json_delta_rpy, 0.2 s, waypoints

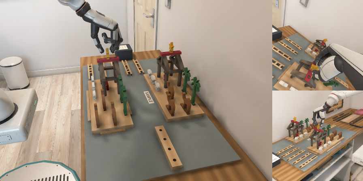R 546 170 256, 2 2 -100, 100 4 2, 27, tips 22 42 177, 34 91 178, 9 91 178, -14 57 93, -30 56 83. Base. Camera 472 -778 630, 18 82 -54, 97 -22 -1

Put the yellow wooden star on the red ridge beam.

{"arm": {"position": {"x": -5.2, "y": 7.2, "z": 56.8}, "rotation": {"roll": -0.5, "pitch": -0.1, "yaw": -0.4}, "grip": 0.32, "thumb": {"thumb_x": 0.0, "thumb_y": -11.0, "thumb_z": 0.0}, "index": {"index_x": 0.0, "index_y": 11.0, "index_z": 0.0}, "middle": {"middle_x": -1.0, "middle_y": 10.0, "middle_z": 0.0}, "ring": {"ring_x": 0.0, "ring_y": 0.0, "ring_z": 0.4}, "little": {"little_x": 0.0, "little_y": -1.0, "little_z": 1.0}}, "base": {"forward": -0.1, "left": 0.5, "turn_left": 0.0}}
